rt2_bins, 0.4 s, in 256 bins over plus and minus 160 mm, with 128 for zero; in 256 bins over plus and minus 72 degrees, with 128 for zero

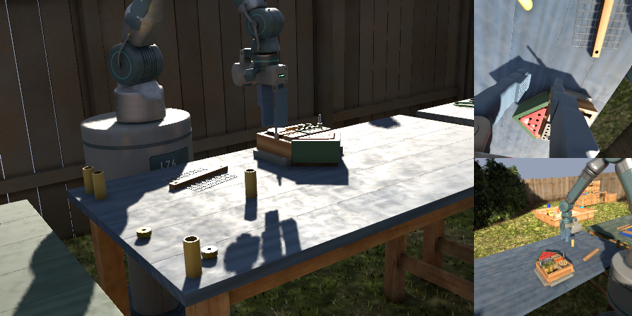R 484 85 904, -1 1 -100, -98 21 1, 40. Base. Camera 1367 -916 1191, -68 68 -28, 71 70 -5

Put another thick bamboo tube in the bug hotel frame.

0 158 51 124 128 127 128 143 128 128 128
